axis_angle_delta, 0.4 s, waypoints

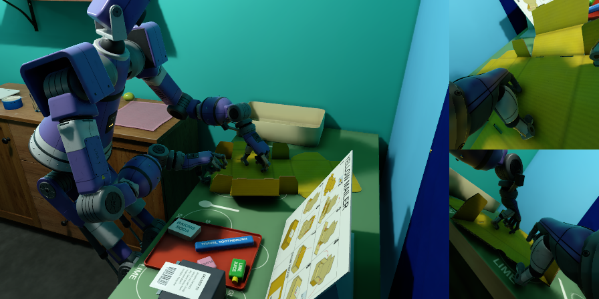R 377 78 791, 57 21 -79, 74 27 61, 35, tips 15 12 111, 15 80 110, 6 43 74, -10 40 66. L 490 187 763, -5 -9 -100, -89 46 0, 40, tips 16 -8 109, 15 -80 110, 6 -44 74, -10 -40 66. Base. Camera 679 -955 1461, -23 85 -47, 97 25 -2

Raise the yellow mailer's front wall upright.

right position: 2.7 0.6 3.5; rotation: 0.43 -0.90 -0.03 0.8; gripper: 3.0; thumb: 0.0 0.5 -0.2; index: 0.0 -0.1 0.0; middle: 0.0 0.0 -0.1; ring: 0.0 0.0 -0.1
left position: -0.3 0.0 -0.9; rotation: -0.99 0.09 0.13 0.3; gripper: 4.3; thumb: 0.2 0.3 0.1; index: 0.0 0.0 0.0; middle: 0.0 0.0 0.0; ring: 0.0 0.0 0.0
base: 0.0 0.0 0.0
